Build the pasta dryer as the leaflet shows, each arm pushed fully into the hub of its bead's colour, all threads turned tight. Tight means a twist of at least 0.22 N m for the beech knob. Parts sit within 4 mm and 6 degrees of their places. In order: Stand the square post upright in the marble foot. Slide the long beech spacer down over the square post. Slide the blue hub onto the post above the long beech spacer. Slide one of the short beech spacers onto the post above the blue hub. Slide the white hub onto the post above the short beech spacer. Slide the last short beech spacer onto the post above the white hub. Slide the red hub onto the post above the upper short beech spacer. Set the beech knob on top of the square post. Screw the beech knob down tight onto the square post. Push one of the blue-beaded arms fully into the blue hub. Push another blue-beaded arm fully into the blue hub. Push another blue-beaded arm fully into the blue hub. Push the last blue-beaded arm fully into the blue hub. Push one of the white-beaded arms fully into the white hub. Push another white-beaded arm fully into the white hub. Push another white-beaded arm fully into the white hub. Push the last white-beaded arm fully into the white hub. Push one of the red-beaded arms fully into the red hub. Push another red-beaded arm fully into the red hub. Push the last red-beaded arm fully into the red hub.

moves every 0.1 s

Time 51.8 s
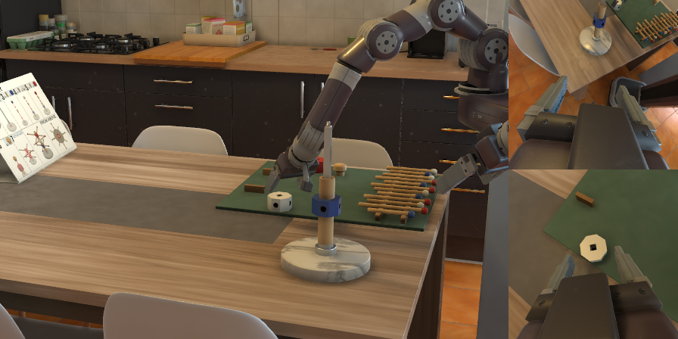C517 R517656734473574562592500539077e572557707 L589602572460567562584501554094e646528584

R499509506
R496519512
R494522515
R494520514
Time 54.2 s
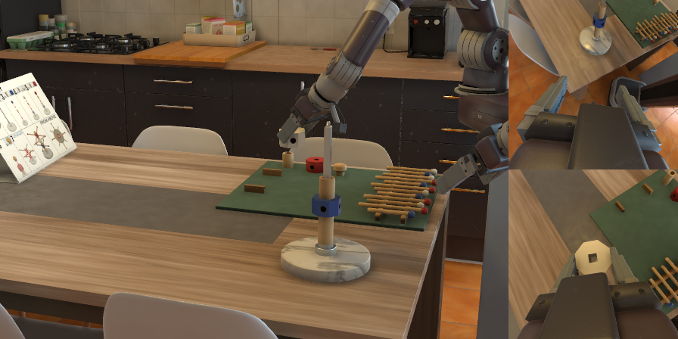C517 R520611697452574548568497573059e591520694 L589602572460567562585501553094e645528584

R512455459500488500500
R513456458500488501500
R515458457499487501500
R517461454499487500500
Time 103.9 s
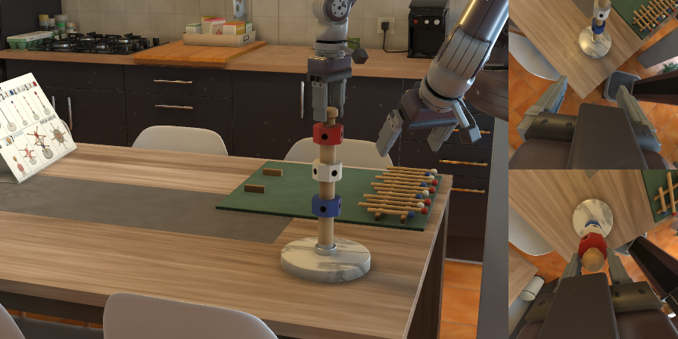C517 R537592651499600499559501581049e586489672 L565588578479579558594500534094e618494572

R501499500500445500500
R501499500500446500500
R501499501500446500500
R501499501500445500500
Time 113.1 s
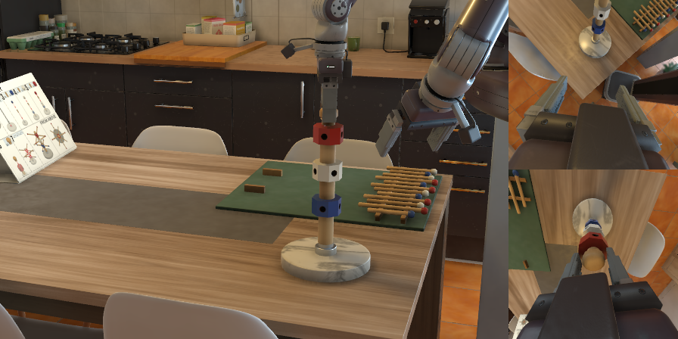C517 R537592651499600499501499400049e587490672 L565588578479579558594500534094e618494572

R501499501500488500500
hold
R501500501500501500460
R501500501500501500460
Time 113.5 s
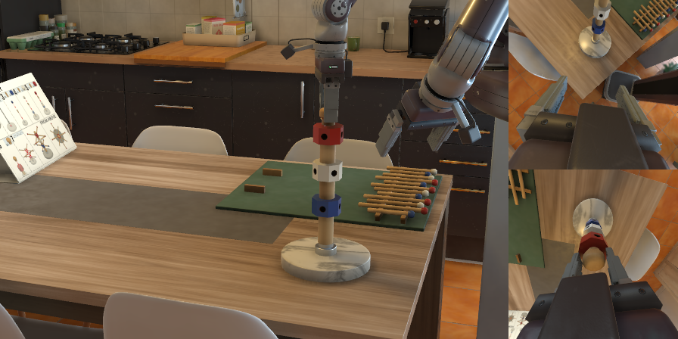C517 R537592651499600499505499400039e587490672 L565588578479579558594500534094e618494572

R501499501500500500460
R501499501500500500490
R501499501500504500490
R501499500500523500490
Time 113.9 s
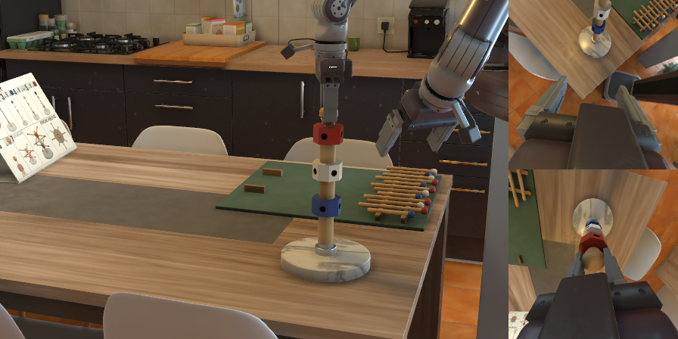C517 R537592651500600499499499400038e586490672 L565588578479579558594500534094e618494572

R501499500500543500500
R501499501500552500500
R501499501500554500500
R501499501500555500500
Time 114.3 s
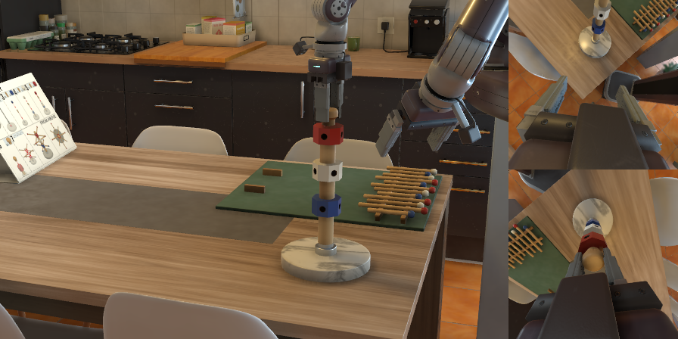C517 R537592651500600499431499428038e586490672 L565588578479579558594500534094e618494572

R501499501500555500500
R501499501500554500500
R501499501500555500500
R501499501500554500500
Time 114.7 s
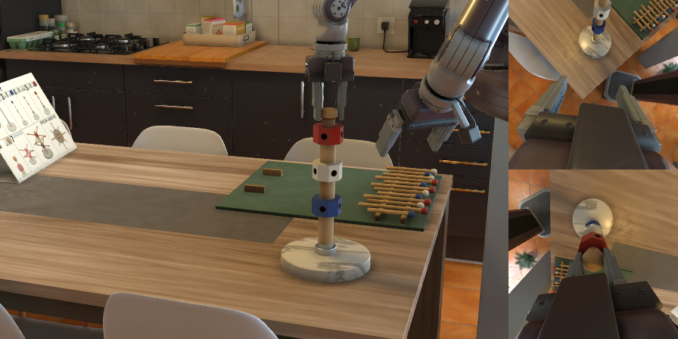C517 R537592651500600499400500501038e586490672 L565588578479579558594500534094e618494572

R501499501500555500500
R501499501500555500500
R501499501500555500500
R501499501500554500500
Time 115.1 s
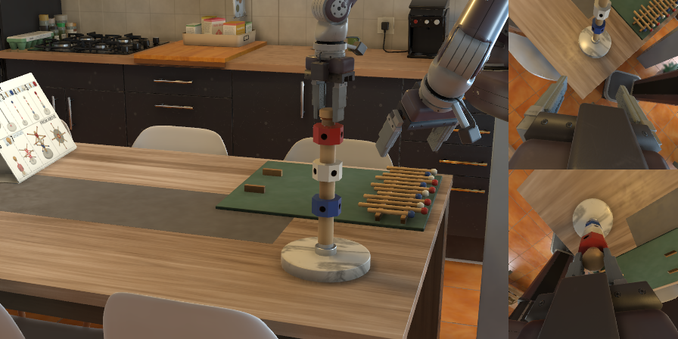C517 R537592651500600499431500572038e587490672 L565588578479579558594500534094e618494572

R501499501500555500500
R501499501500555500500
R501499501500555500500
R501499501500554500500
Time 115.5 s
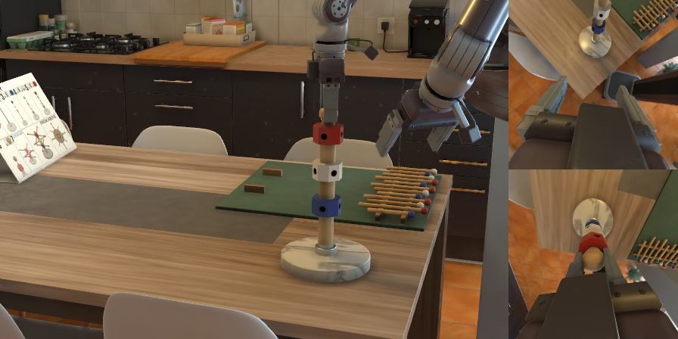C517 R537592651499600499505501600038e587490672 L565588578479579558594500534094e618494572

R501499501500554500500
R501499501500555500500
R501499501500555500500
R501499501500555500500
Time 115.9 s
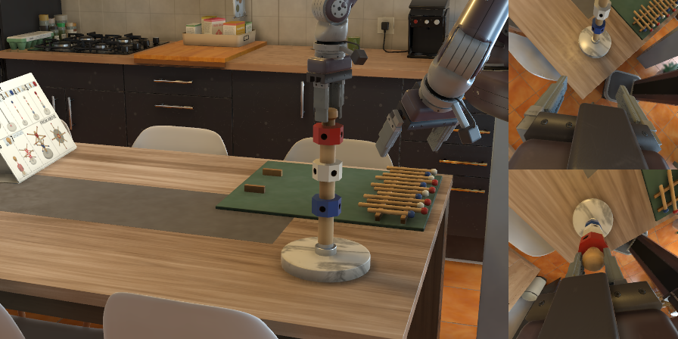C517 R537592651499600499575501566038e587490672 L565588578479579558594500534094e618494572

R501499501500555500500
R501499501500555500500
R501499501500554500500
R501499501500554500500
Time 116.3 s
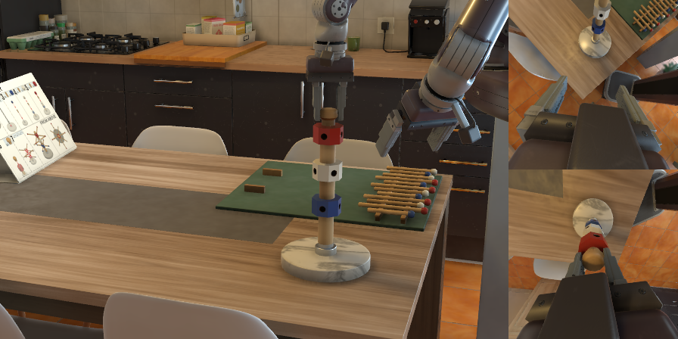C517 R537592651499600499600501491038e587490672 L565588578479579558594500534094e618494572

R501499501500555500500
R501499501500555500500
R501499501500550500500
R501499501500532500500
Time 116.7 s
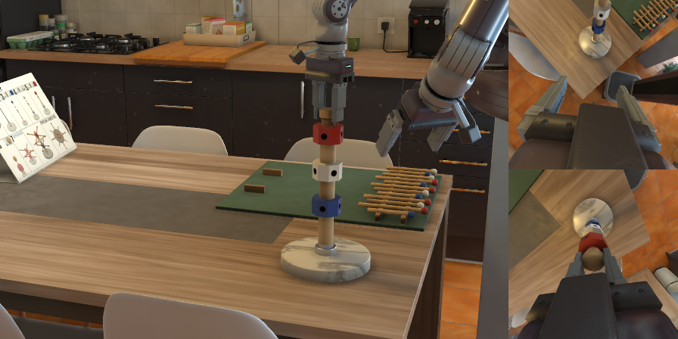C517 R537592651499600499567500426038e586490672 L565588578479579558594500534094e618494572

R501499501500512500500
hold
hold
R501499501500500500511
hold
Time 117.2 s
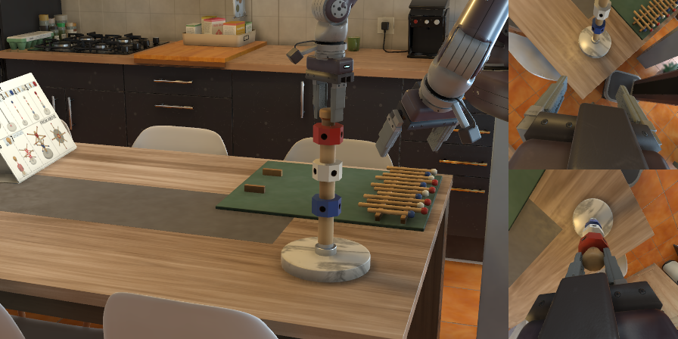C517 R537592651499600499564500423040e586490672 L565588578479579558594500534094e618494572

hold
hold
R501499500500497500500
R501499500500478500500
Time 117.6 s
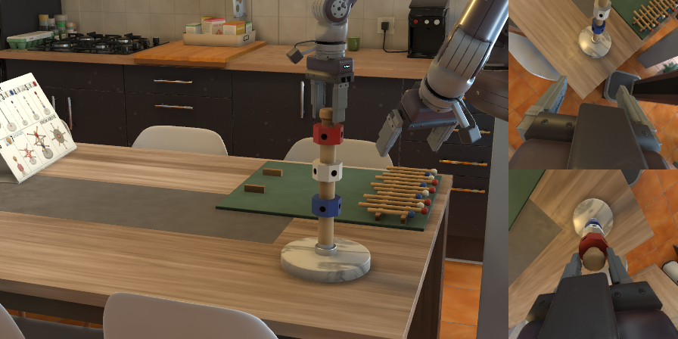C517 R537592651500600500565500424049e586490672 L565588578479579558594500534094e618494572

R501500501500457500500
R501500501500447500500
R501499501500446500500
R501499501499445500500
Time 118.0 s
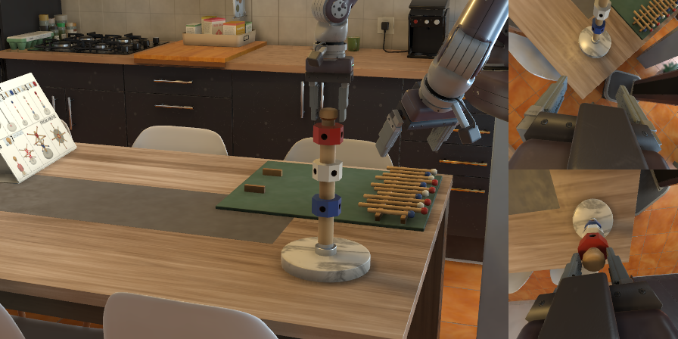C517 R537592651499600500599501484049e586490672 L565588578479579558594500534094e618494572

R501499501499446500500
R501499501500446500500
R501499501500446500500
R501499500500445500500
